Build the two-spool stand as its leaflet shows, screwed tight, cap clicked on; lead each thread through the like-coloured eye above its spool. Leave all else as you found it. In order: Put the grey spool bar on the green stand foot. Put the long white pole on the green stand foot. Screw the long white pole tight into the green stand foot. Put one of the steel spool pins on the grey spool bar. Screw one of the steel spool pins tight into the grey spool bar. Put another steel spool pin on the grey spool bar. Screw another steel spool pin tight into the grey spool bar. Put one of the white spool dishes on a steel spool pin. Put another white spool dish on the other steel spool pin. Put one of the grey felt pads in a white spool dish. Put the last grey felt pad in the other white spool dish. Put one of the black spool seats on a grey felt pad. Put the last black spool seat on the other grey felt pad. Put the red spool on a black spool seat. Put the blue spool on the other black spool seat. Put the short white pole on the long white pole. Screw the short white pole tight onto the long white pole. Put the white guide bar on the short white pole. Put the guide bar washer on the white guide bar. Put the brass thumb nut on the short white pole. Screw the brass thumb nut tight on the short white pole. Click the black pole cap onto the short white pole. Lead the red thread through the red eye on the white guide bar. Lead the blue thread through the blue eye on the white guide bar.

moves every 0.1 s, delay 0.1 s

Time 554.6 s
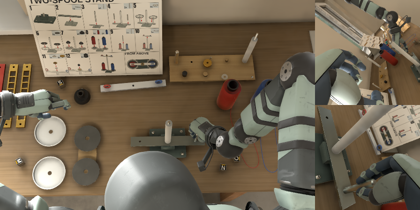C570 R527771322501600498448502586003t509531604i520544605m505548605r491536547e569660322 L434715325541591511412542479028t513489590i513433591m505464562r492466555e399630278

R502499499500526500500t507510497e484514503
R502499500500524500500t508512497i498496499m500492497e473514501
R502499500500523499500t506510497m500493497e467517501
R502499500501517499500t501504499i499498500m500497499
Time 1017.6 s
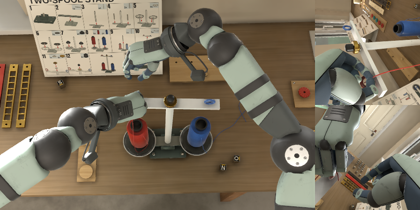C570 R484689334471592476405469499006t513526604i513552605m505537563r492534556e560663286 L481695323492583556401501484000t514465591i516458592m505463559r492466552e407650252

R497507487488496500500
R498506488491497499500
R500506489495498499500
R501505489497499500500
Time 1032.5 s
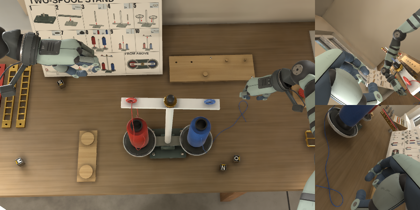C570 R572768352499600499400499506011t514521591i515552591m505537562r491534555e593691287 L462671332560580492420560498009t514476591i515445591m505463562r492466555e406667266

R508504496t500501500 L499497500
Rt500501499i500499499m500500498r500500499 L499499498499500499500
Rt500501500i500501500m499500500r500500499 L500499498
Ri500499500
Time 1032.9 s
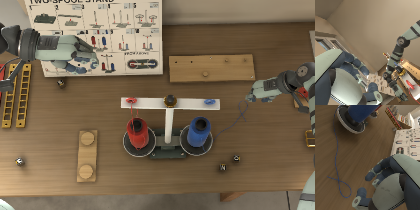C570 R576770351500600499400500505008t515524590i515552591m505537562r492534555e593694287 L462670332563577488422563498009t514476591i515445591m505463562r492466555e408669269

Rt500501500i500499500m500500499r500500499
Rm500500498r500500499
R499499498t500501500i500501500m501500500r500500501
R498499498t500501500i500501500m500500501
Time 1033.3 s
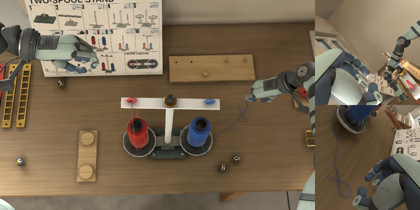C570 R576770351500600499400500505007t515525590i515552591m505537561r492534554e593694287 L462670333563577488422563498009t514476591i515445591m505463562r492466555e408669270

hold
hold
hold
B503500500
B512501500
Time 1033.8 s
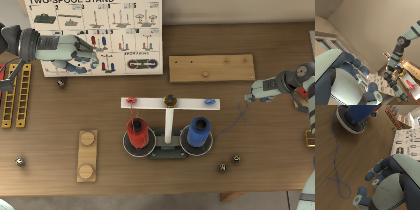C570 R575770351500600499400500505006t515526590i515553592m505537562r492534555e593694287 L462670333563577488422563498009t514476591i515445591m505463562r492466555e408669269

B524503499
B531504499
B529503499
B521502500
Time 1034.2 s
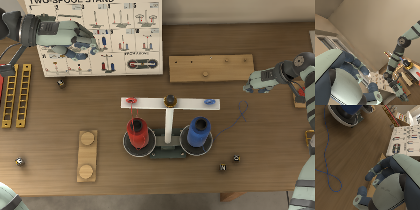C570 R574771363500600499400500505006t515526590i515553592m505537562r492534555e592695298 L461671346563577488422563498009t514476591i515445591m505463562r492466555e407669282

hold
hold
hold
hold
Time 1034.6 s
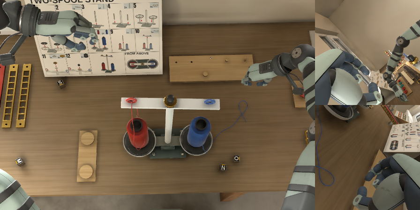C570 R574770364500600499400500505006t515526590i515553592m505537562r492534555e592693300 L460670345563577488422563498009t514476591i515445591m505463562r492466555e406669283

hold
hold
hold
hold
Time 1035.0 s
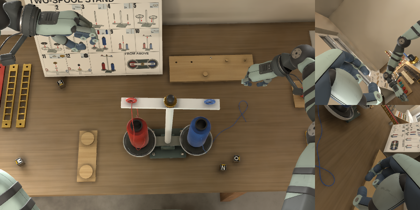C570 R574771365500600499400500505006t515526590i515553592m505537562r492534555e592695300 L460670347563577488422563498009t514476591i515445591m505463562r492466555e407669283

hold
hold
hold
R500503499e498508501 L501504500e503504503
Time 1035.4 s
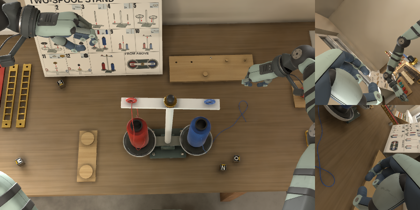C570 R574770364500600499400500505006t515526590i515553592m505537562r492534555e592694300 L460670346563577488422563498009t514476591i515445591m505463562r492466555e406669283

R500510498e498515501 L500511499e503511503
R500518498e498522501 L500518498e502519502
R499521498e498525501 L500521498e502522502
R499519498e499523501 L500519498e503521502
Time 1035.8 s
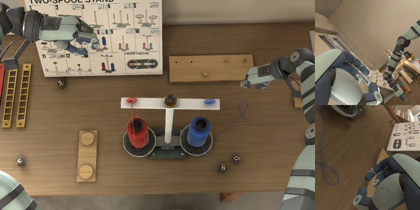C570 R574776364500600499400500505006t515526590i515553592m505537562r492534555e592699300 L460676346563577488422563498009t514476591i515445591m505463562r492466555e406673283

R500512498e499517501 L500513498e504515503
Le503506503
R500499498
hold
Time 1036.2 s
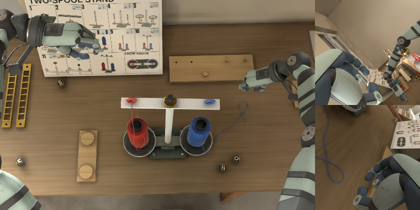C570 R574780364500600499400500505006t515526590i515553592m505537562r492534555e592704300 L460680346563577488422563498009t514476591i515445591m505463562r492466555e406679283

hold
hold
R499502496500503500500
R499504493500507500500
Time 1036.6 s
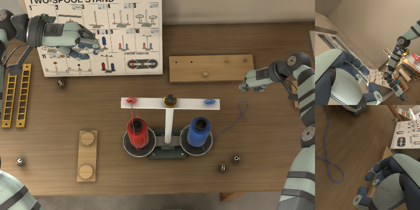C570 R574780364500600499400500505006t515526590i515553592m505537562r492534555e592705300 L460680346563577488422563498009t514476591i515445591m505463562r492466555e406679283

R500506490500512500500 L501499498
R499508487500516500500
R499509485500518500500
R499510485500518500500
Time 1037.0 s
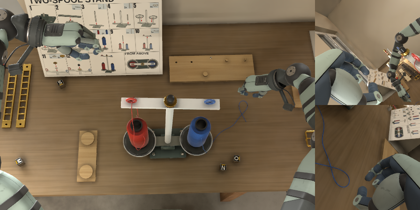C570 R573784360500600499403500524006t515526590i515553592m505537562r492534555e595698298 L461680346563577488422563498009t514476591i515445591m505463562r492466555e406679283

R499510486500518500500
R499511486500518500500
R499512488500515500500
R500514491500511500500
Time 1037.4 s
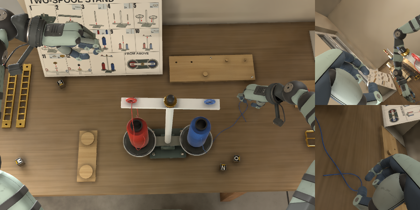C570 R573789354500600499414501550006t515526590i515553592m505537562r492534555e599691294 L460680346563577488422563498009t514476591i515445591m505463562r492466555e406679283

R500515495500506500500
R500515497
R499509499
hold
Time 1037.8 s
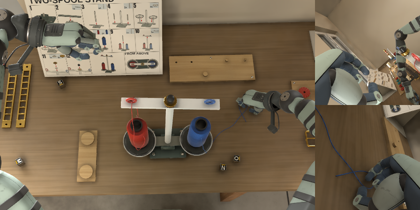C570 R573795353500600498417501555006t515526590i515553592m505537562r492534555e600694294 L461680346563577488422563498009t514476591i515445591m505463562r492466555e406679283

R500499499
hold
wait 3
R501499500
hold
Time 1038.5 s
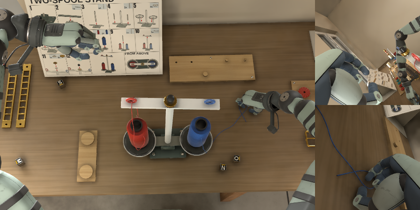C570 R573795353500600499416501555006t515526590i515553592m505537562r492534555e599694295 L460680346563577488422563498009t514476591i515445591m505463562r492466555e406679283

hold
hold
R500500499
R500501499
R500501499
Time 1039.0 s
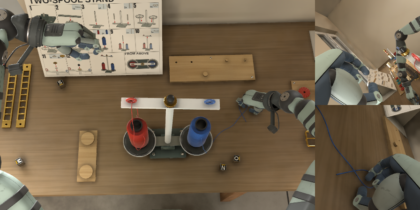C570 R573795353500600499416501555006t515526590i515553592m505537562r492534555e599695295 L460680346563577488422563498009t514476591i515445591m505463562r492466555e406679283

R500501499
R500502499
R500503499
R500499499
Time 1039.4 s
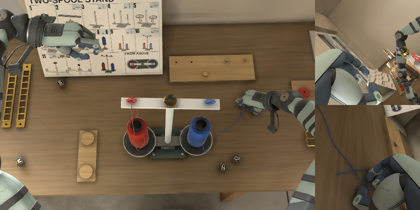C570 R573796353500600499416501555006t515526590i515552591m505537562r492534555e599695295 L460680346563577488422563498009t514476591i515445591m505463562r492466555e406679283

hold
hold
hold
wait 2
Rt500502500i500498500
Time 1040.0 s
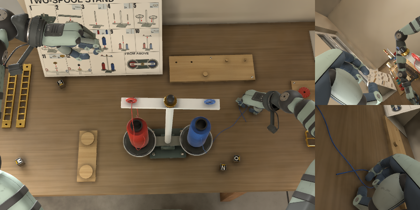C570 R573796353500600499416501555006t515526590i515552591m505537562r492534555e599695295 L460680346563577488422563498009t514476591i515445591m505463562r492466555e406679283

Rt500504500i500496500
Rt500504500
Rt500503500i501496500
Rt500503500i501496500
Ri501496500
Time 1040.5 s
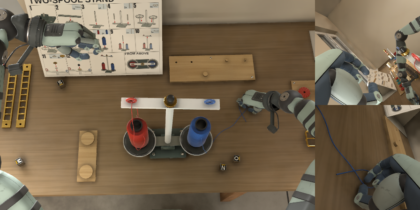C570 R573796353500600499416501555000t515530590i515549591m505537562r492534555e599695295 L460680346563577488422563498009t514476591i515445591m505463562r492466555e406679283

Rt500503500i500496500
Rt500503500i500496500
R500501498t500504500
Rt500504500
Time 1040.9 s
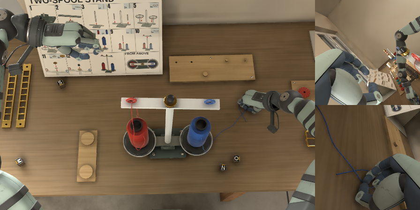C570 R573796353500600499416501555000t515533591i516544591m505537562r492534555e599695295 L460680346563577488422563498009t514476591i515445591m505463562r492466555e406679283

R500502498t500500499i500499500
Rt500503498i500497498m500500499r500500498
Rm500500497
Rr500500497
Rm500500497
Rm500500497r500500498
Rr500500498
R500499499t500502499i500497499m500500498
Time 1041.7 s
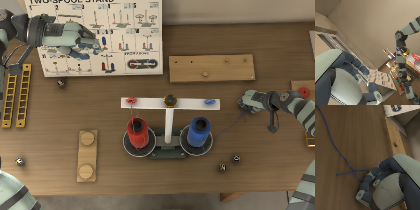C570 R573796353500600499416501555000t515534590i516543591m505537558r492534552e599695295 L460680346563577488422563498009t514476591i515445591m505463562r492466555e406679283

R500497499r500501499
R501495499t500501499i500498499
R501492498i500499499m500500501
R500489498m500500502r500500501
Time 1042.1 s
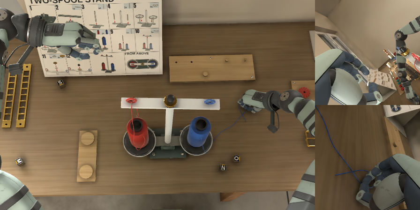C570 R573794353500600499416501555000t515533590i516543591m505537556r492535551e599694294 L461680346563577488422563498009t514476591i515445591m505463562r492466555e406679283

R500484499i500499500
R500480500t500501500
R500481499m500500501r500500501
R500485498
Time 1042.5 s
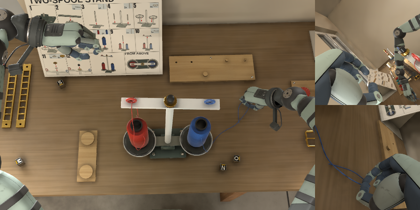C570 R573788353500600499416501555000t515534590i516543591m505537558r492535552e600690293 L460680346563577488422563498009t514476591i515445591m505463562r492466555e406679283

R500492499m500500501
Rm500500501
hold
Rr500500501
R499497500501499500500
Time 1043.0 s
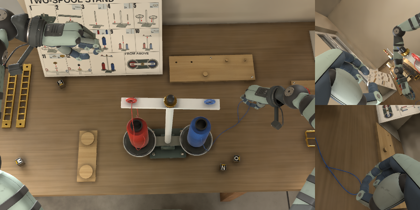C570 R573785353500600499416501555000t514533590i516543592m505536559r492535552e600687292 L460680346563577488422563498009t514476591i515445591m505463562r492466555e406679283

R498490502502497499500
R497483504504495499500
R497478505505494498500
R496476506505493498500
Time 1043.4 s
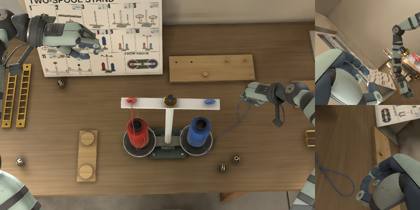C570 R573781355501600503414500551000t514533590i516543592m505536559r492535553e599685292 L461680346563577488422563498009t514476591i515445591m505463562r492466555e406679283

R496476508505492498500
R496477509505492498500
R495479511506492498500
R494480514506492498500
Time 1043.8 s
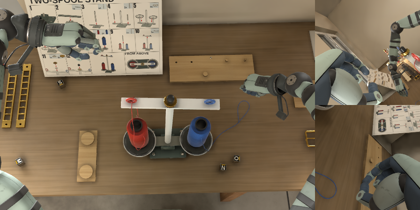C570 R571771359504599510409499541000t514533590i516543592m505536559r492535553e597679291 L460680346563577488422563498009t514476591i515445591m505463562r492466555e406679283

R493483516506492498500
R492485518506492498500
R492487519505492498500
R492488519505492498500
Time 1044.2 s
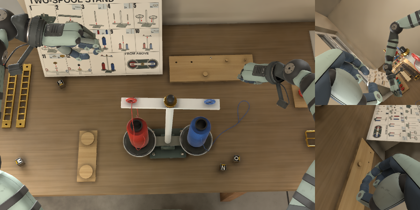C570 R568764367505598519404499529000t514533590i516543592m505536559r492535553e594679293 L460680346563577488422563498009t514476591i515445591m505463562r492466555e406679283

R492489519506492498500
R492488518506493498500
R493490515505494498500
R495492511503496498500
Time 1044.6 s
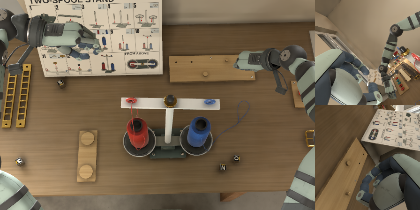C570 R564759376505596527402500518000t514533590i516543592m505536559r492535553e590682296 L460680346563577488422563498009t514476591i515445591m505463562r492466555e406679283

R498496505502498499500
R499498501501499500500
hold
hold
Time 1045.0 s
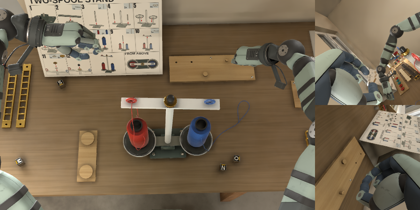C570 R563758378505595529401501515000t514533590i516543592m505536559r492535553e588683298 L460680346563577488422563498009t514476591i515445591m505463562r492466555e406679283

hold
R501504493498499500500
R502511487496498501500t500500499i500500499m500500501
R502519479493496501500t500497500i499505500m500500502r500499501
R502524472490494501500t500493501i499509500r500499502
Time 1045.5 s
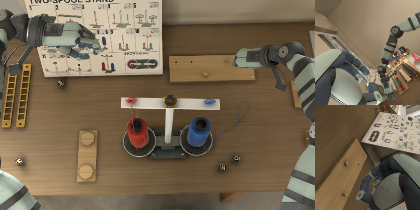C570 R564762375504597526401500513000t514533590i516544591m505536559r492535553e589684298 L460680346563577488422563498009t514476591i515445591m505463562r492466555e406679283

R503528468488493500500t500493500m500500502
R503530467488493501500t500495500m500500502
R503529469489494501500i500502500r500500501
R503525472490495501500
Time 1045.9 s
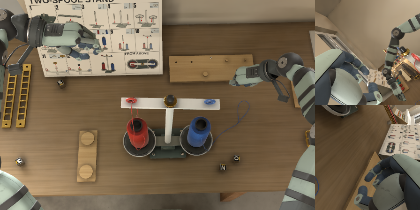C570 R565772363501599512400501504005t514527590i515552592m506536562r492534555e590688298 L460680346563577488422563498009t514476591i515445591m505463562r492466555e406679283

R501518478492496500500
R501512485495497500500
R500505492497498500500
hold
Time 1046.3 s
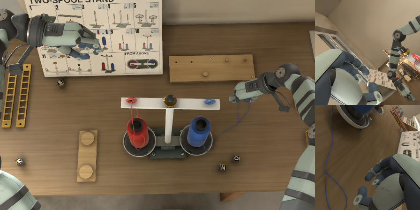C570 R565781353500600499400500498006t514526590i515552592m506536563r492534556e591692299 L460680346563577488422563498009t514476591i515445591m505463562r492466555e406679283

R500500499
hold
R500501498
R500507493
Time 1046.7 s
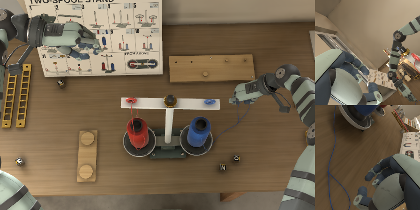C570 R565781353500600499400500498006t514526590i515552592m506536563r492534556e591693299 L460680346563577488422563498009t514476591i515445591m505463562r492466555e406679283

R499516487500499500500
R499522485
R499524486501499500500
R500522491
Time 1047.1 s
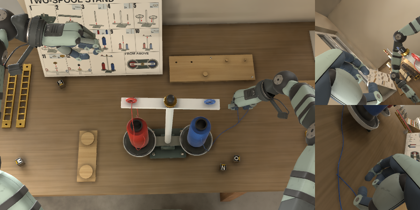C570 R565787349500600498400500497006t514526590i515552592m506536563r492534556e591694299 L460680346563577488422563498009t514476591i515445591m505463562r492466555e406679283

R500518496
R500509499
hold
hold
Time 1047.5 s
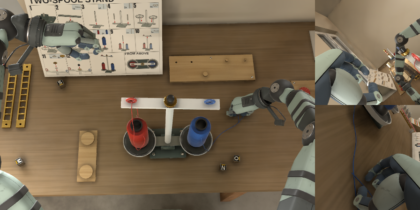C570 R565795347500600499400500496006t514526590i515552592m506536563r492534556e591699300 L460680346563577488422563498009t514476591i515445591m505463562r492466555e406679283

hold
R501500499
R500501499
R500501499
R500501499
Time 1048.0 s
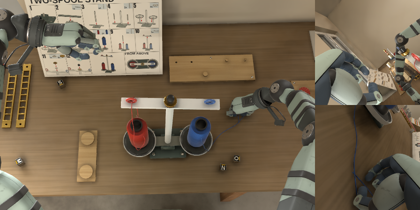C570 R565795347500600499400500496006t514526590i515552591m506536563r492534556e591699300 L460680346563577488422563498009t514476591i515445591m505463562r492466555e406679283

R500502499
hold
R500499499i499501501
hold
